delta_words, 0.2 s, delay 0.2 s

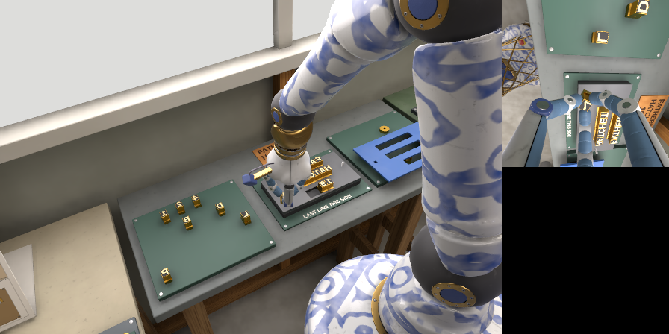R 38 598 527, -4 99 13, 0 -13 99, 14, tips 0 -13 146, 14 7 147, -15 8 146. Base. Camera 665, -4 69 72, 100 6 0

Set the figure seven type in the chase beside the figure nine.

R right 56 down 1 away 34 cw 48 tipleft 5 close 14t500506497i487497494m513496494 B500500500
